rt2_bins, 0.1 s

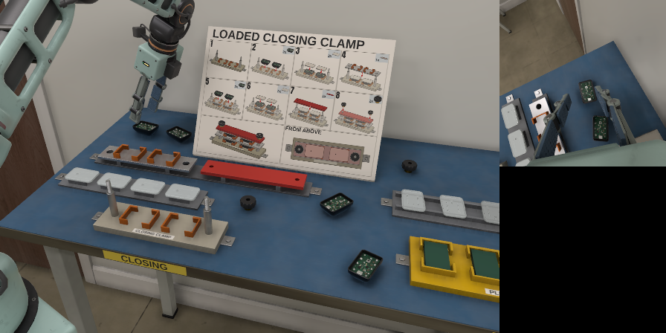R 607 345 76, -7 40 -91, 99 17 -1, 58. Base. Camera -45 -455 549, 68 50 -54, 59 -81 0

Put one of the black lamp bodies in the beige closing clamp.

0 130 130 125 128 128 128 148 128 128 128
